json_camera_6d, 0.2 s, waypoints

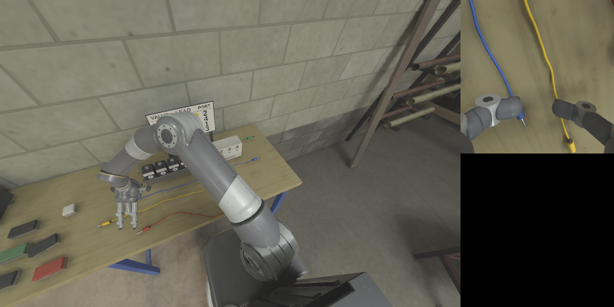R -487 255 806, -11 65 75, 6 76 -65, 34, tips 0 -30 158, 30 124 157, 0 28 160, -30 124 157. Base. Camera 833, 0 -66 -75
{"arm": {"position": [-0.487, 0.255, 0.806], "rotation": [0.992, 0.028, 0.126, 0.061, 0.758, -0.649], "gripper": 0.034, "thumb": [0.000, -0.030, 0.158], "index": [0.030, 0.124, 0.157], "middle": [0.000, 0.028, 0.160], "ring": [-0.030, 0.124, 0.157]}, "base": [0.000, 0.000, 0.000]}

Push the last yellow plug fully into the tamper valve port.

{"arm": {"position": [-0.530, 0.279, 0.795], "rotation": [0.974, -0.059, 0.217, 0.191, 0.729, -0.657], "gripper": 0.034, "thumb": [0.000, -0.030, 0.157], "index": [0.030, 0.124, 0.158], "middle": [0.000, 0.028, 0.160], "ring": [-0.030, 0.124, 0.158]}, "base": [0.000, 0.000, 0.000]}
